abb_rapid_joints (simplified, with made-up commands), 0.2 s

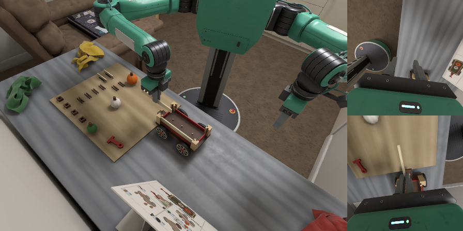R joints 91 38 -86 97 -89 94 -10, 609 -173 135, 0 0 -100, -93 36 0, 4. L joints 96 46 -79 93 95 -103 -63, 620 265 230, 1 -2 -100, 93 -37 1, 46. Torso joints 553. Camera 1125 46 724, -61 -17 -78, -34 94 6
T_ROB_R: MoveAbsJ [90.9,37.9,-86.3,97.0,-89.1,94.0,-10.0], v10, fine, tool0;
T_ROB_R: g_MoveTo 3.9;
T_ROB_L: MoveAbsJ [95.7,45.8,-79.2,93.3,95.2,-103.4,-63.1], v10, fine, tool0;
T_ROB_L: g_MoveTo 45.6;
Set_torso [552.7];

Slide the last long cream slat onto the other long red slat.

T_ROB_R: MoveAbsJ [90.7,31.3,-86.1,94.8,-89.3,93.9,-5.6], v300, fine, tool0;
T_ROB_R: g_MoveTo 0.0;
